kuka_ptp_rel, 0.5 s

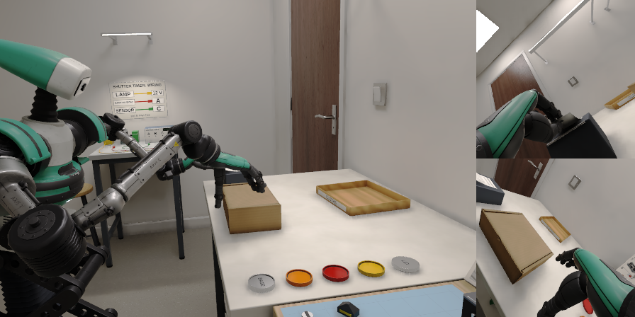R joints 73 45 -44 108 59 -72 18, 604 -127 131, 15 9 -99, 85 49 17, 96, tips 15 -11 123, 21 104 125, 4 105 125, -13 104 122, -28 103 103. L joints 58 92 -79 129 -56 -62 131, 547 356 102, 90 11 -42, -42 -5 -91, 0, tips 15 -39 124, 24 -51 126, 6 -52 125, -10 -40 64, -21 -39 57. Torso joints 153. Base. Camera 585 -969 407, 3 98 -21, 100 -4 -4

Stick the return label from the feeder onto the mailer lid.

L: PTP_REL {A1 5.03, A2 2.68, A3 7.41, A4 3.47, A5 12.46, A6 6.42, A7 -7.78}
L: SET_thumb({thumb_x 0.1, thumb_y -1.1, thumb_z 0.0})
L: SET_ring({ring_x 0.1, ring_y 0.1, ring_z -4.0})
L: SET_little({little_x 0.1, little_y -0.8, little_z -3.6})
